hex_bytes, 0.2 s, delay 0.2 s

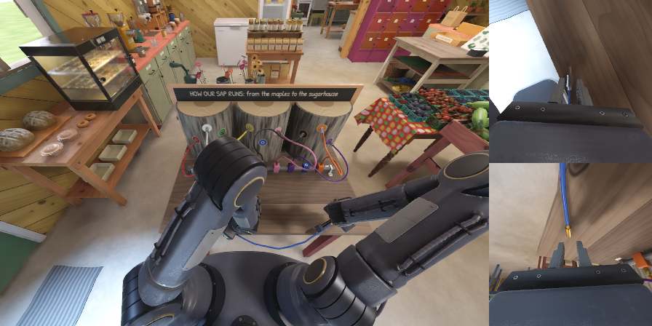R 413 716 277, 43 87 26, -51 -1 86, 23. L -87 712 248, -44 86 24, 48 0 88, 23. Base. Head 0 50. Camera 772, 0 77 64, 100 0 0

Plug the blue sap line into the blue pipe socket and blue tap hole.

8028017FC800800800C9E800800800800800800CA9800800800800800
